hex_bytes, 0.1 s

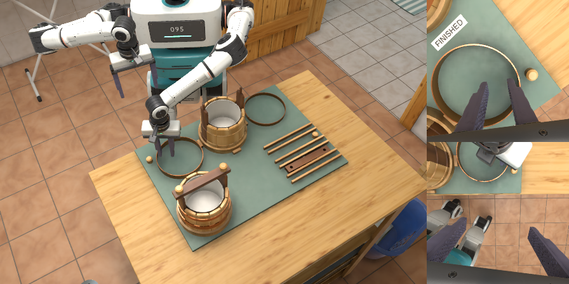R -287 1009 963, 0 100 0, -93 0 -37, 112. L -204 1212 826, 0 100 -1, -100 0 2, 35. Base. Camera 1282, -2 81 58, 100 2 0

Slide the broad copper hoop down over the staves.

8E87558308007FA7882008CB7297FD7FF8006AF6A8800800800
